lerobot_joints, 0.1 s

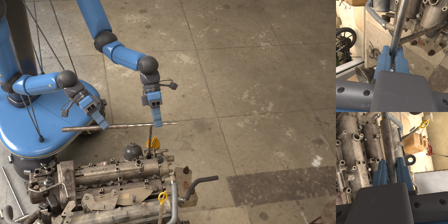R joints -8 -2 127 -15 -64 -55, 580 -194 734, 88 -10 -46, 38 -42 83, 18. L joints -19 38 78 14 -73 -115, 731 -62 733, 56 -44 -70, -47 53 -71, 10. Torso joints 382. Camera 1312 -1046 2103, -32 58 -75, 82 56 8
{"right_j1.pos": -8.3, "right_j2.pos": -1.9, "right_j3.pos": 127.3, "right_j4.pos": -14.6, "right_j5.pos": -64.0, "right_j6.pos": -54.9, "right_grip.pos": 19, "left_j1.pos": -18.9, "left_j2.pos": 38.2, "left_j3.pos": 77.8, "left_j4.pos": 13.9, "left_j5.pos": -72.6, "left_j6.pos": -114.9, "left_grip.pos": 11, "t1.pos": 382.1}

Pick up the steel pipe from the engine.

{"right_j1.pos": -9.0, "right_j2.pos": -1.2, "right_j3.pos": 126.6, "right_j4.pos": -15.3, "right_j5.pos": -64.2, "right_j6.pos": -54.4, "right_grip.pos": 0, "left_j1.pos": -18.9, "left_j2.pos": 38.2, "left_j3.pos": 77.9, "left_j4.pos": 14.0, "left_j5.pos": -72.7, "left_j6.pos": -114.9, "left_grip.pos": 0, "t1.pos": 382.3}
